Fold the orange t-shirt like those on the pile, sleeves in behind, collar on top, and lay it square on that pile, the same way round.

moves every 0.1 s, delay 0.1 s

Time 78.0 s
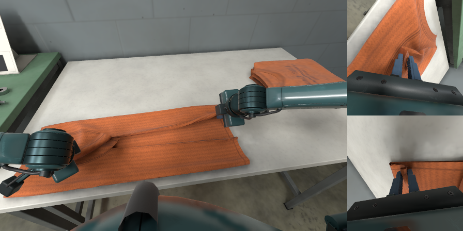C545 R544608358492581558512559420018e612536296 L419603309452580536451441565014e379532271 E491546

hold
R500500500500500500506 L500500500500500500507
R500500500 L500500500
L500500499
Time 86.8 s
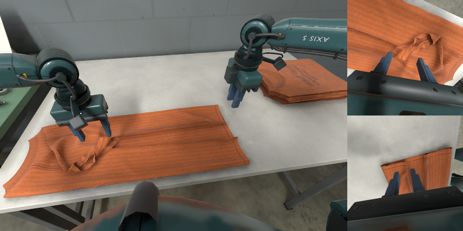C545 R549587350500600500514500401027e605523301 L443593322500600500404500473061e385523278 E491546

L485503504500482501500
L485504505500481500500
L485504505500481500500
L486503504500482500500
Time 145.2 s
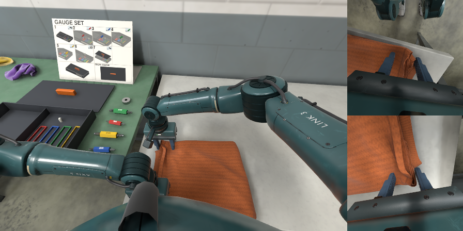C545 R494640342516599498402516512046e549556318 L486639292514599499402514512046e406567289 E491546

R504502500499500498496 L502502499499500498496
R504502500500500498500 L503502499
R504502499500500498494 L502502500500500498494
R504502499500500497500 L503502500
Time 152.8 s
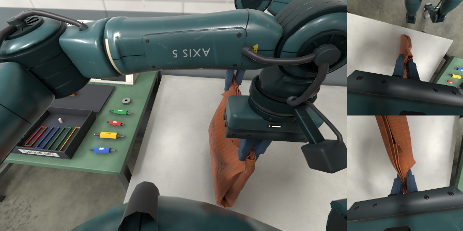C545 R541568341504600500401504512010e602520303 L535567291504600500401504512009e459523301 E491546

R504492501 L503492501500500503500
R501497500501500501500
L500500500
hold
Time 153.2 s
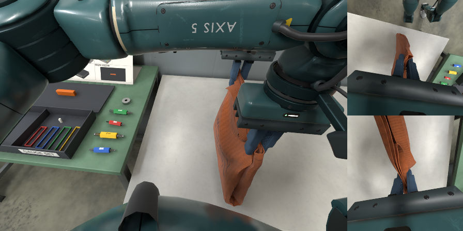C545 R542564341500600500401500512010e604520301 L536563291500600500401500512009e462516299 E491546

hold
R500497500e499497501 L500497500e500496500
R500491500e499491501 L500490500e500490500
R500483500e499483500 L500483500e500483500
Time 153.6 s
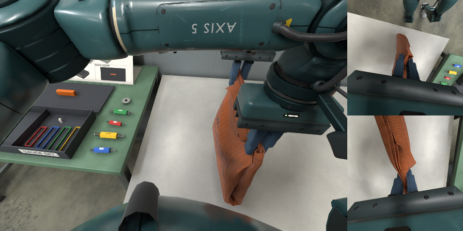C545 R542564341500600500401500512010e605520301 L536563291500600500401500512009e462516299 E491546

R500477500e499479500 L500477499e500479499
R500476500e499479500 L500476499e500478499
R500479500e499481501 L500479500e500480500
R500481500e500481501 L500482500e500481500
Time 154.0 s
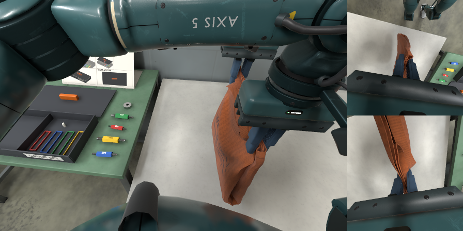C545 R542562341500600500401500512010e604519301 L536561291500600500401500512009e462515299 E491546

R500486500e500482500 L500486500e500483501
Re500489500 Le500490501
hold
hold
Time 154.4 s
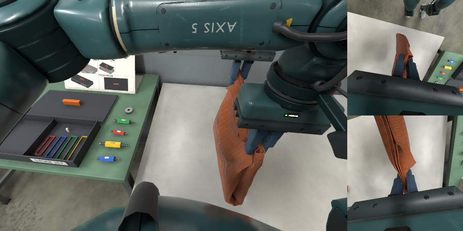C545 R542564341500600500401500512010e605520301 L536563291500600500401500512009e462516299 E491546

hold
hold
hold
hold
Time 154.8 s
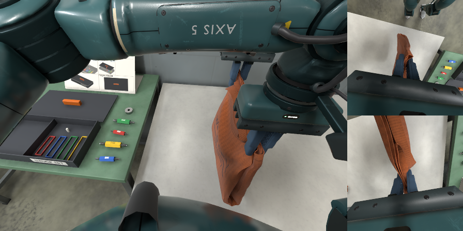C545 R542564341500600500401500512010e605520301 L536563291500600500401500512009e462516299 E491546

hold
hold
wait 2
B500497496
B500493490
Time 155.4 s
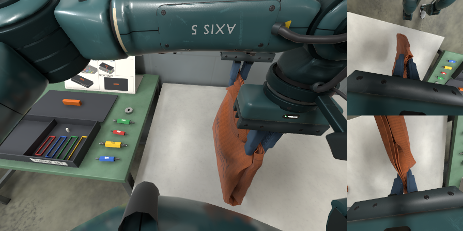C545 R542564341500600500401500512010e605520301 L536563291500600500401500512009e462516299 E491546

B500489483
B499485476
B499481470
B499477465
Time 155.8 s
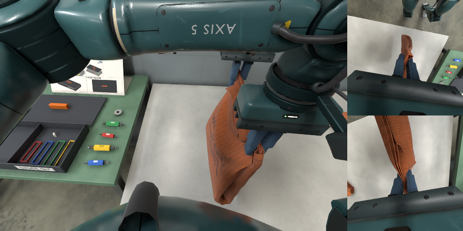C545 R542564341500600500401500512010e603520302 L536563291500600500401500512009e461516298 E491546

B499474461
B498471456
B498469452
B497467449
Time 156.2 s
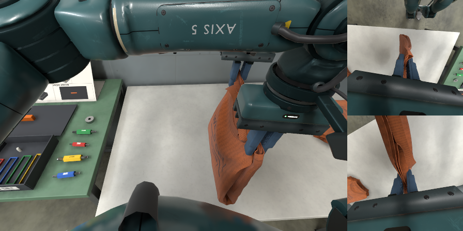C545 R542564341500600500401500512010e602520302 L536563291500600500401500512009e459516298 E491546

B497465446
B497464444
B498463443
B498463442
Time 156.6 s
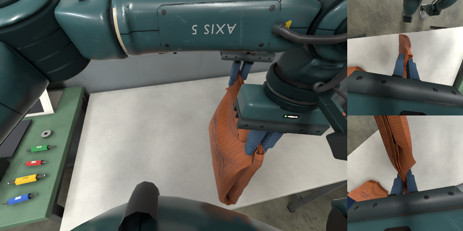C545 R542564341500600500401500512010e601520303 L536563291500600500401500512009e459516298 E491546

B497463443
B497463444
B497465446
B498466447
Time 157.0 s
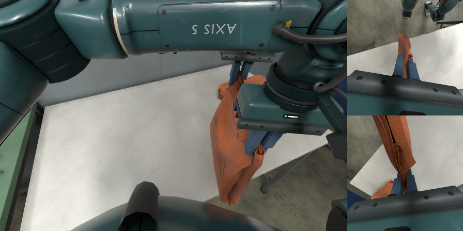C545 R542564341500600500401500512010e601520303 L536563291500600500401500512009e459516298 E491546

B498468450
B498471455
B498474460
B499477464
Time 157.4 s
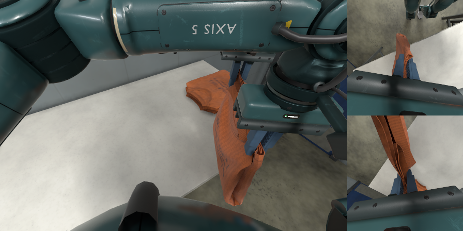C545 R542564341500600500401500512010e602520302 L536563291500600500401500512009e459516298 E491546

B499480469
B499484475
B500488482
B500492488
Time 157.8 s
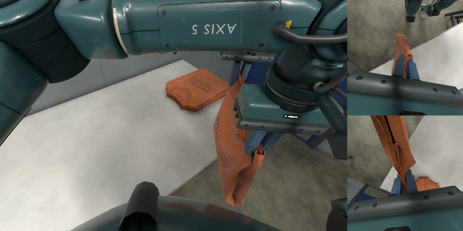C545 R542564341500600500401500512010e603520301 L536563291500600500401500512009e461516298 E491546

B500496494
hold
hold
hold
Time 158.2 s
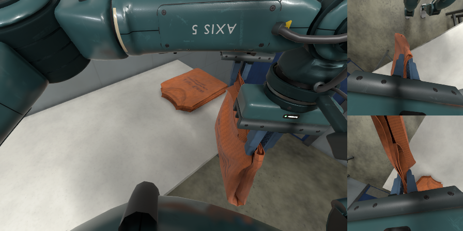C545 R542564341500600500401500512010e605520301 L536563291500600500401500512009e462516299 E491546

hold
hold
hold
hold
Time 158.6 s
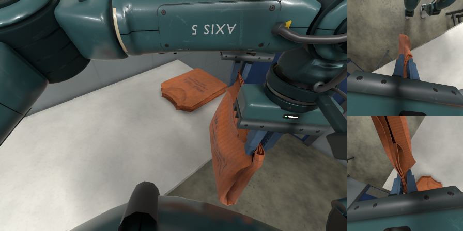C545 R542564341500600500401500512010e604520301 L536563291500600500401500512009e462516299 E491546

hold
hold
hold
hold
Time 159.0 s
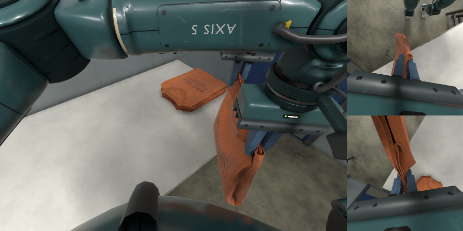C545 R542564341500600500401500512010e605520301 L536563291500600500401500512009e462516299 E491546

hold
hold
hold
hold
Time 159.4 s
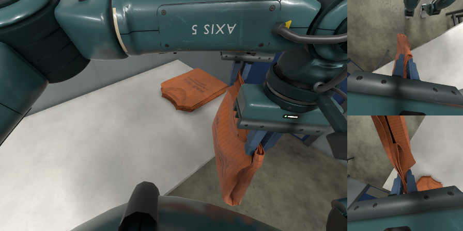C545 R542564341500600500401500512010e605520301 L536563291500600500401500512009e462516299 E491546

hold
hold
R500500500500503500500 L496500501500502500500
R499500501499505500500 L491500502500505500500
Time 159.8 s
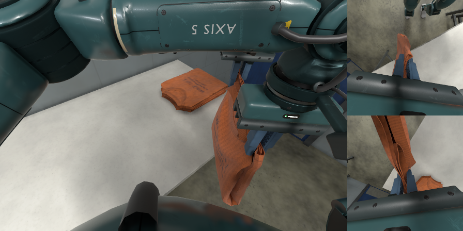C545 R542564341500600500401500512010e605520301 L536563291500600500401500512009e462516299 E491546

R499500501499506500500 L488500503499506500500
R499500501500507501500 L487500504499507501500
R499500501500508501500 L486499504500508501500
R500499501499508500500 L485499504500508501500
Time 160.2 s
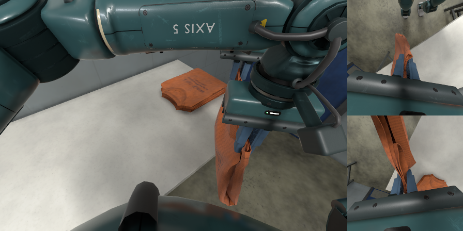C545 R542564342499600500402499522010e604520301 L531564292499600499402499522009e458517300 E491546

R499499501499509500500 L484500505499509501500
R498500501500510501500 L483500505499510501500
R498500500500510501500 L482500506499510501500
R499500499499511501500 L481499507500511501500
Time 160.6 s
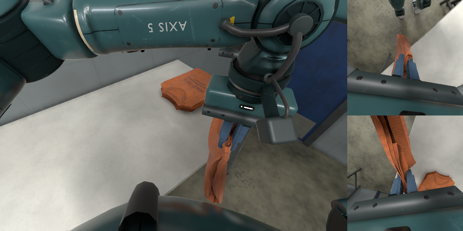C545 R541564342498600499406499535010e604520301 L524563294498600499406498535009e452518301 E491546

R498499499499512501500 L480499507500512501500
R498499499500512501500 L480500508499512501500
R498500499500512501500 L479500510499512501500
R498500498499513501500 L478500510500513501500e480498499
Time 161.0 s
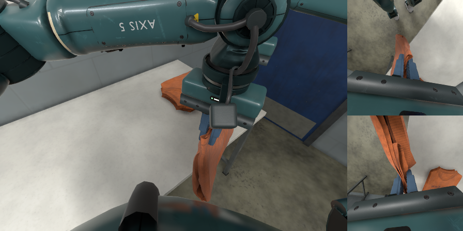C545 R541564342496600499414497551010e604520301 L515563298496600498414498551009e444519302 E491546

R497500497499513501500e500496498 L478500510500513502500e480490497
R496499497500513501500 L478499511500513502500
R496499496500514501500 L478499512500514501500
R495500496500514502500 L478500513499514501500
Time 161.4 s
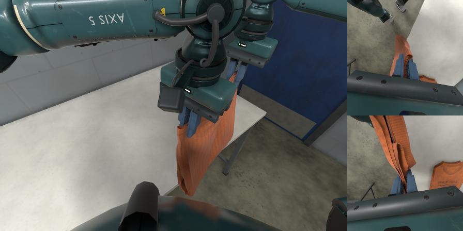C545 R539564340495600499426497567010e604519301 L505563303494600499426496567009e435517302 E491546

R494500496500514502500 L478500514499514502500e481496496
R495500495500515501500 L478500515500515502500e482490494
R494499494500515501500 L478500515501515502500e482495495
R493499493500515502500 L478500515500515501500e483501496
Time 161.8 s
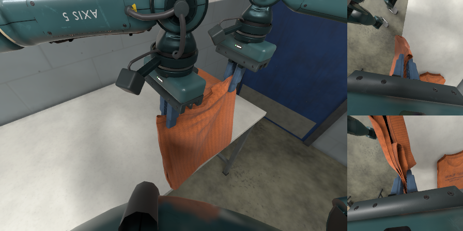C545 R537564338492600501443495582009e605519300 L495563309492600500443495582009e427516300 E491546

R492500493500515502500 L478500516500515501500e484504497
R492500493500515501500 L479500517501515502500
R491500492500515501500 L481500517501515502500
R490500492500516502500 L481500518500515502500e486497494
